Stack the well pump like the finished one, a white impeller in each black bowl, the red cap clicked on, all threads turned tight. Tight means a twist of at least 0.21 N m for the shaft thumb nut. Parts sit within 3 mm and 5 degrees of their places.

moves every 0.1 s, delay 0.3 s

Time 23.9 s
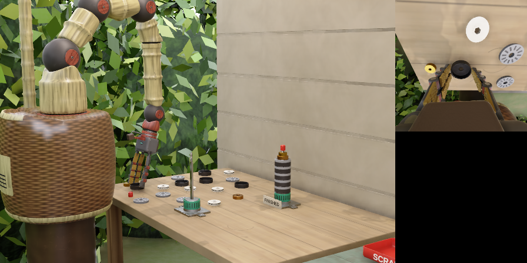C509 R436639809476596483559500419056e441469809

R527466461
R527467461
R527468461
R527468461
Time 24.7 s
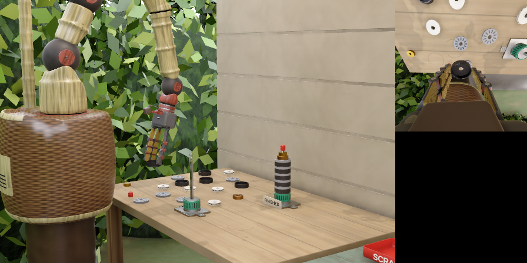C509 R456610780476596484558501419056e445443777

R529471459
R530474457
R531479456
R532484456
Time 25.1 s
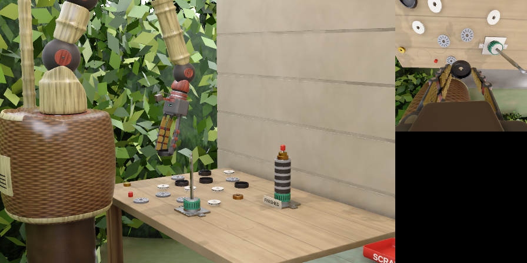C509 R468597763476596484558501419056e444435762

R530489458
R527493463
R519496473
R510498484
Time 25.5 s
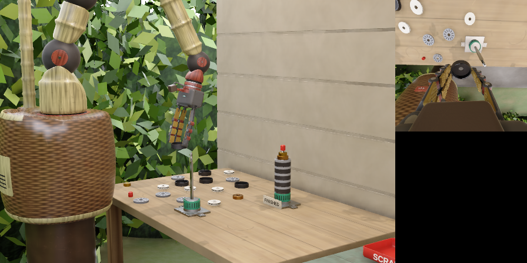C509 R481588744476596484558501419056e444432749

R504498493
hold
hold
hold
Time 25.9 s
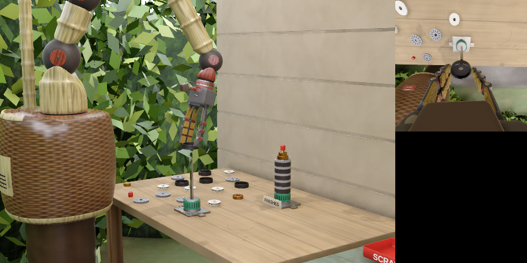C509 R490586732476596483558500419056e447433743

hold
R498499501
hold
R497499501
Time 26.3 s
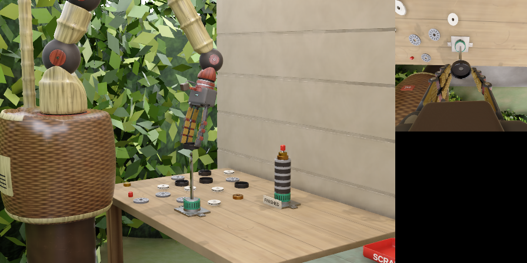C509 R491586732476596483559500419056e447433743

R498499501
hold
hold
R498503500
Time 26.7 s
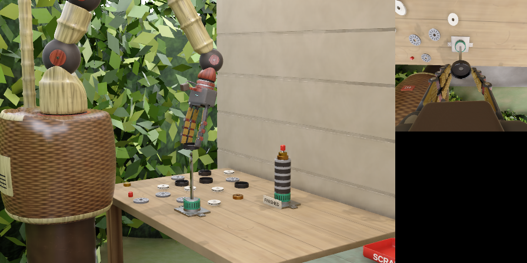C509 R491586732476596483559500419056e447434743

R498508500
R498513500
R499515501
R499517501
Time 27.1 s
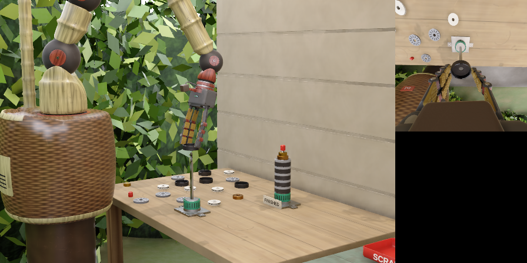C509 R490588732476596483558500419056e448434743

R498517500
R498515500
R498514500
R498520500
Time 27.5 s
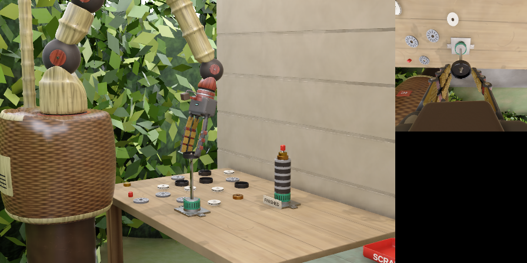C509 R490595732476595483558500419056e452439743

R499527500
R499532500
R499534500
R498535500
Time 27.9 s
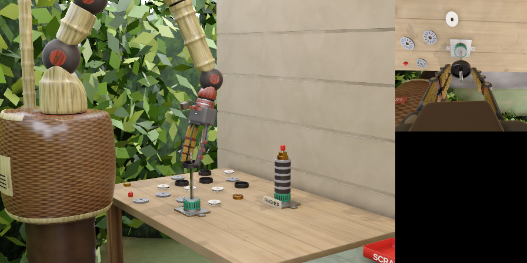C509 R490604732476596483559500419056e457444743

R498534501
R498531501
R498527500
R498518500
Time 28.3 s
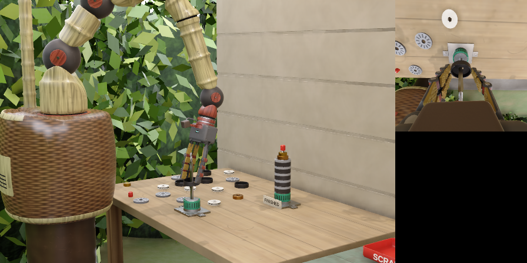C509 R491620732476595483558500419056e465455743

R499510500500500499511
hold
hold
R498499500
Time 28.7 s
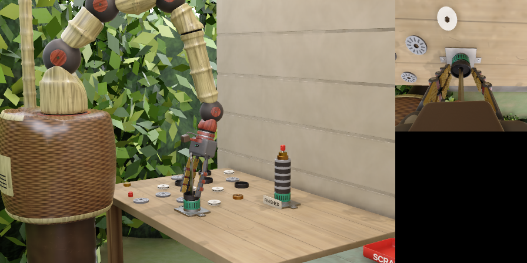C509 R490630732476596483558500419056e470465743

hold
hold
hold
hold
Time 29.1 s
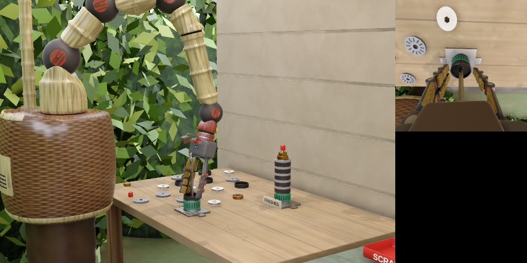C509 R490631732477596483558500419068e471466743

hold
hold
R498497501
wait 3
R499490500
R499479500
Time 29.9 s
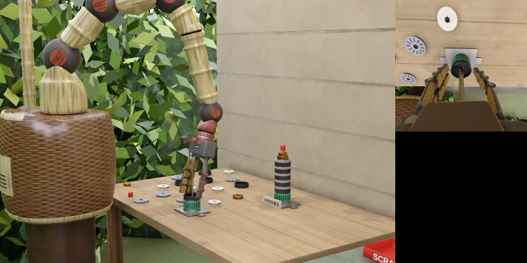C509 R490631732477596483559500419067e471466744

R499464500
R498452500
R499444500
R499443500
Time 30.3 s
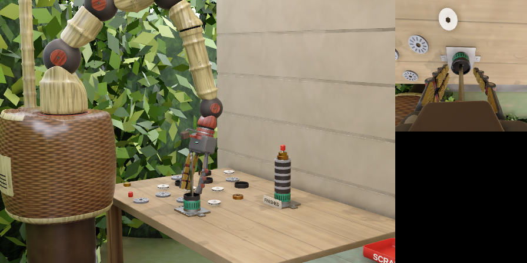C509 R490625732477596483559500419067e469463744

R500447501
R502454503501500500500
R506472509
R512492515500500500495
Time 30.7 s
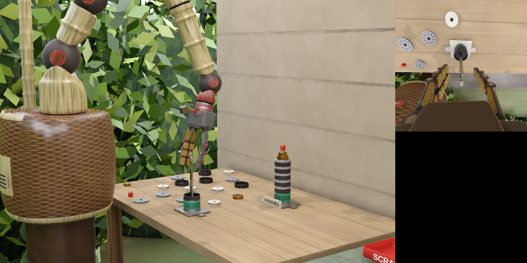C509 R490602732477596483559499419067e458446743

R516517521
R520534525501500500500
R520542526501500499500
R520543526502500498500
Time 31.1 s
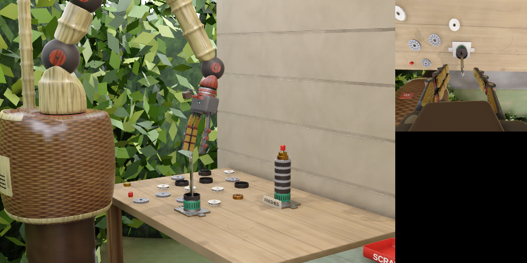C509 R494594737478596483559499419067e452439745

R518544525502500497500
R516544523
R514543519501500497500
R510539514
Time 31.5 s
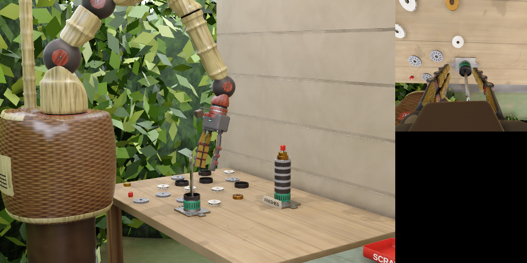C509 R504613748478596485558501419062e464453751

R505529508
R502517503
R500507501
R498501500
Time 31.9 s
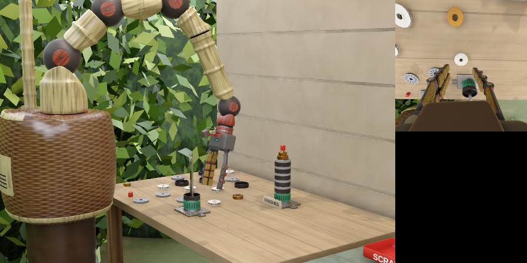C509 R510631755479597485558500419062e473470757

hold
hold
hold
hold
